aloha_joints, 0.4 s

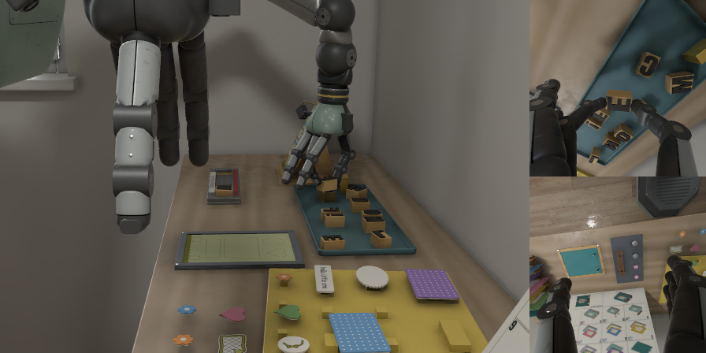R joints 6 124 -9 121 -69 27 32, 366 -482 291, 0 0 -100, 0 100 0, 126, tips 0 -75 145, 23 74 147, 0 74 147, -23 74 147. L joints 97 40 -120 83 -66 11 -13, 573 302 74, -4 -1 -100, 83 56 -4, 31, tips 0 27 144, 23 -82 143, 0 -22 146, -23 -85 142. Torso joints 782. Base. Camera 434 -887 398, 1 96 -26, 100 -1 1
[1.694, 0.695, -2.094, 1.445, -1.158, 0.184, -0.223, 0.25, 0.000, 0.027, 0.144, 0.023, -0.082, 0.143, 0.000, -0.022, 0.146, -0.023, -0.085, 0.142, 0.100, 2.170, -0.164, 2.117, -1.198, 0.480, 0.557, 1.00, 0.000, -0.075, 0.145, 0.023, 0.074, 0.147, 0.000, 0.074, 0.147, -0.023, 0.074, 0.147, 0.782, 0.000, 0.000, 0.000]

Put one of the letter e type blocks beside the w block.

[1.741, 0.785, -2.117, 1.577, -1.164, 0.151, -0.270, 0.13, 0.000, 0.020, 0.143, 0.023, -0.079, 0.144, 0.000, -0.012, 0.143, -0.023, -0.081, 0.144, 0.103, 2.172, -0.164, 2.118, -1.199, 0.483, 0.557, 1.00, 0.000, -0.075, 0.145, 0.023, 0.074, 0.147, 0.000, 0.074, 0.147, -0.023, 0.074, 0.147, 0.781, 0.000, 0.000, 0.000]
